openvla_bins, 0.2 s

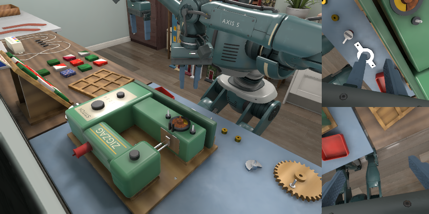R -84 -307 832, 1 81 58, -53 -49 69, 110. L 85 -70 614, 1 81 59, -100 0 2, 30. Base. Camera 471, -1 -81 -58

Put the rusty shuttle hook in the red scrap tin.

128 128 128 128 128 128 255 117 148 99 127 127 127 70 128 128 128
